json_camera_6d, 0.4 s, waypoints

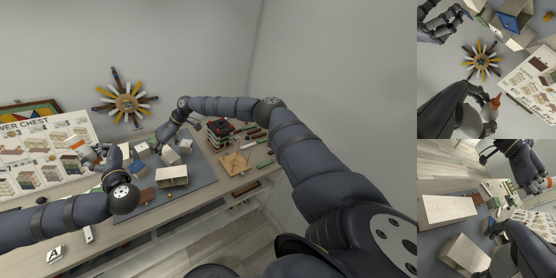R -188 40 646, -18 60 78, -72 46 -52, 75, tips 15 2 124, 24 92 126, 7 92 126, -10 41 66, -22 39 59. L -379 49 442, -96 -27 2, -17 55 -82, 29, tips 15 -24 124, 24 -68 125, 6 -69 125, -10 -43 56, -22 -42 51. Base. Head -26 42. Camera 582, 0 -75 -66
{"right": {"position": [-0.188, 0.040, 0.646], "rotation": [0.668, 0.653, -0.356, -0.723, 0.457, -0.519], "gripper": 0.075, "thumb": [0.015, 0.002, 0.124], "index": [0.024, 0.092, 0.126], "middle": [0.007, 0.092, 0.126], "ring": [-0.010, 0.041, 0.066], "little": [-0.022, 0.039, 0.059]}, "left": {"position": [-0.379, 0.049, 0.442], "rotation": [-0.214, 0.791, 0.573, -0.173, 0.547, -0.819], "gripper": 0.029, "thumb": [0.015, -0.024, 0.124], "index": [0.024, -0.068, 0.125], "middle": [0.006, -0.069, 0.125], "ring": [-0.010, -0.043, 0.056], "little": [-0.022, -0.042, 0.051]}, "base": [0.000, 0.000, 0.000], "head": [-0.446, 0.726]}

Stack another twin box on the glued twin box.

{"right": {"position": [-0.190, 0.043, 0.651], "rotation": [0.665, 0.657, -0.355, -0.725, 0.456, -0.516], "gripper": 0.075, "thumb": [0.015, 0.002, 0.124], "index": [0.024, 0.092, 0.126], "middle": [0.006, 0.092, 0.126], "ring": [-0.010, 0.041, 0.066], "little": [-0.021, 0.038, 0.058]}, "left": {"position": [-0.379, 0.048, 0.442], "rotation": [-0.215, 0.790, 0.574, -0.174, 0.547, -0.819], "gripper": 0.014, "thumb": [0.017, -0.045, 0.118], "index": [0.023, -0.058, 0.122], "middle": [0.006, -0.059, 0.121], "ring": [-0.010, -0.043, 0.056], "little": [-0.021, -0.041, 0.052]}, "base": [0.000, 0.000, 0.000], "head": [-0.446, 0.726]}
